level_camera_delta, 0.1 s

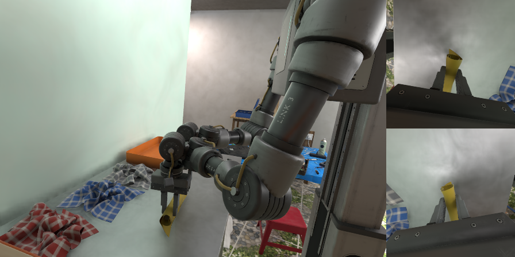R -3 391 754, 1 100 0, 98 -1 -21, 24. L -41 390 573, 2 100 0, -98 2 21, 24. Base. Camera 452, 2 21 98, 100 -8 0

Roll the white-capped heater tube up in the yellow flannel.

R527489505499502496497 L524489505500501496497 B500500500
